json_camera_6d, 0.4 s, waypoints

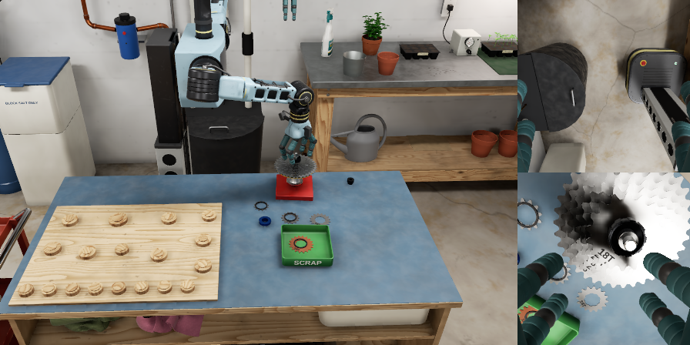R 128 -59 1589, 1 82 57, 78 -36 51, 59, tips 19 -38 131, 19 38 131, -19 38 131, -19 -38 131. L 135 -709 2130, 0 82 57, -1 57 -82, 112, tips 19 66 131, 19 -66 131, -19 -66 131, -19 66 131. Base. Camera 1031, 0 -82 -57
{"right": {"position": [0.128, -0.059, 1.589], "rotation": [-0.630, -0.443, 0.638, 0.777, -0.365, 0.514], "gripper": 0.059, "thumb": [0.019, -0.038, 0.131], "index": [0.019, 0.038, 0.131], "middle": [-0.019, 0.038, 0.131], "ring": [-0.019, -0.038, 0.131]}, "left": {"position": [0.135, -0.709, 2.130], "rotation": [1.000, 0.011, -0.008, -0.013, 0.568, -0.823], "gripper": 0.112, "thumb": [0.019, 0.066, 0.131], "index": [0.019, -0.066, 0.131], "middle": [-0.019, -0.066, 0.131], "ring": [-0.019, 0.066, 0.131]}, "base": [0.000, 0.000, 0.000]}

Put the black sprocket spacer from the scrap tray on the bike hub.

{"right": {"position": [0.129, 0.074, 1.494], "rotation": [-0.702, -0.405, 0.586, 0.712, -0.403, 0.575], "gripper": 0.060, "thumb": [0.019, -0.038, 0.131], "index": [0.019, 0.038, 0.131], "middle": [-0.019, 0.038, 0.131], "ring": [-0.019, -0.039, 0.131]}, "left": {"position": [0.135, -0.708, 2.129], "rotation": [1.000, 0.010, -0.009, -0.013, 0.570, -0.822], "gripper": 0.112, "thumb": [0.019, 0.066, 0.131], "index": [0.019, -0.066, 0.131], "middle": [-0.019, -0.066, 0.131], "ring": [-0.019, 0.066, 0.131]}, "base": [0.000, 0.000, 0.000]}
